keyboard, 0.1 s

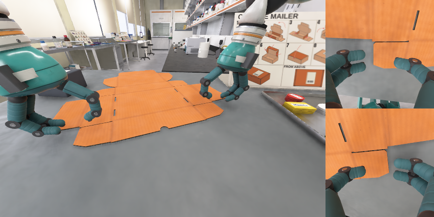R 164 163 290, -17 98 -4, 96 18 21, 44, tips 0 -31 129, 12 30 130, -12 30 130. L -188 162 175, 16 98 6, 94 -17 30, 45, tips 0 32 130, 12 -30 130, -12 -30 130. Base. Head 0 34. Camera 192, 0 57 83, 100 0 0

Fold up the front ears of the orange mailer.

R> f1 q1 L> d1 f1
